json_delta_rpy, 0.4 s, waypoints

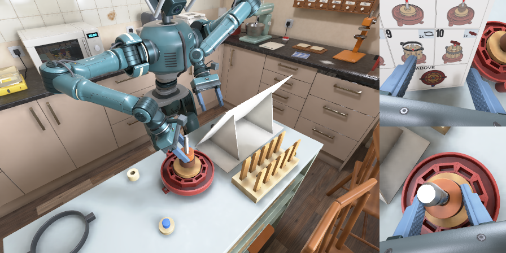R 498 -276 127, 38 39 -84, 72 -70 0, 50. L 412 -65 187, 66 -17 -73, -26 -97 0, 71. Base. Camera 872 -557 617, -61 49 -63, 64 77 -2

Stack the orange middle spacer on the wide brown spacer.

{"right": {"position": {"x": 0.0, "y": -0.2, "z": -0.2}, "rotation": {"roll": -0.1, "pitch": 0.0, "yaw": 0.0}, "grip": 0.58}, "left": {"position": {"x": 0.0, "y": 0.0, "z": -0.1}}}
